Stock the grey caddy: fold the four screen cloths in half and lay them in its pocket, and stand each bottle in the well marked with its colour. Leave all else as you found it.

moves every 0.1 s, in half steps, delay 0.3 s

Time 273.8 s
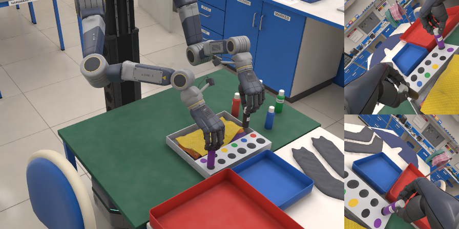C535 R533705500506600493570491429014t515529624i521558626m504559625r487552622l472554609e435659543 L568702548504599491465510593014t515468624i521440626m504440625r487446622l472444609e528690639

R499504502
R499504502
R500506503
R500506503
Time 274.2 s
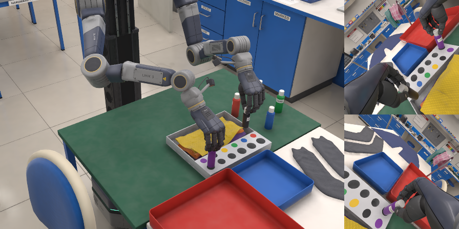C535 R533706500506600494570492429014t515529624i521558626m504559625r487552622l472554609e435659543 L568702548504599491465510593014t515468624i521440626m504440625r487446622l472444609e528690639

R498506503
R498506503
hold
R499500502
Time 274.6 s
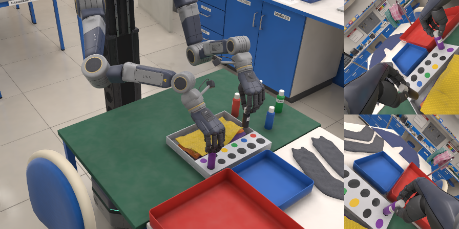C535 R534707500506600494570492429014t515529624i521558626m504559625r487552622l472554609e436660543 L568702548504599491465510593014t515468624i521440626m504440625r487446622l472444609e528690639

hold
hold
R499504504
R499508504
R499512502
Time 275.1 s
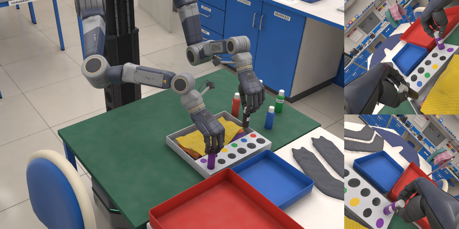C535 R533708500506600494570492429014t515529624i521558626m504559625r487552622l472554609e436660544 L568702548504599491465510593014t515468624i521440626m504440625r487446622l472444609e528690639

R499514502
R498514503
R499512502
R499508502
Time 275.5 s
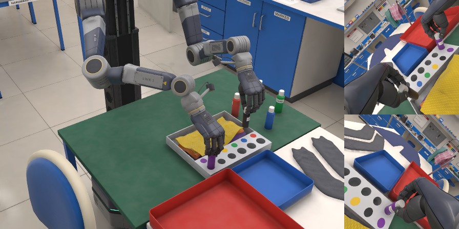C535 R534711500506600494570492429014t515529624i521558626m504559625r487552622l472554609e436662544 L568702548504599491465510593014t515468624i521440626m504440625r487446622l472444609e528690639

R499506502
R499506502 Lt502490497i499508497
R498504503
hold
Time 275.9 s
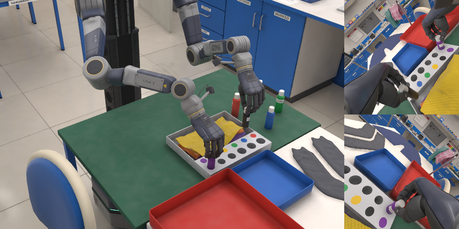C535 R534713500506600494570492429014t515529624i521558626m504559625r487552622l472554609e436663545 L568702548504599491465510593014t515468624i521440626m504440625r487446622l472444609e528690639

R499498502
hold
hold
Rt500506498i500495498m500498499
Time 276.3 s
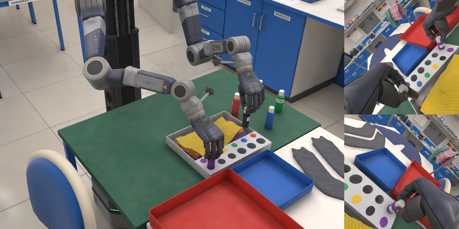C535 R534714500506600494570492429014t515529624i521558626m504559625r487552622l472554609e436663545 L568702548504599491465510593014t515469624i521440625m504441625r487446622l472444609e528690639

Rt500502500i500498500m500499500
Rt500499500i500501500m500501500r500501500l500501500
Rt500498500i500502500m500502500r500503500l500503500
Rt500497500i500504500m500504500r500504500l500504500
Rt500496500i500505500m500505500r500505500l500505500
Rt501490500i500514500m500513500r500516500l500518500
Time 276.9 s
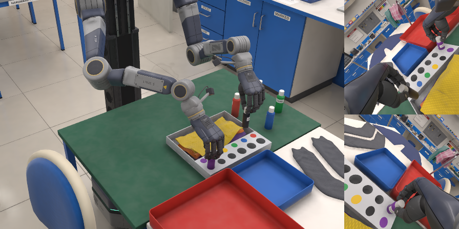C535 R534714500506600494570492429017t514527625i521559626m504560626r487553622l472555609e436663545 L568702548504599491465510593014t515469624i521440625m504441625r487446622l472444609e528690639

Ri500514500m500513500r500520500
Rt501495500
Rt500499500l501507499
hold
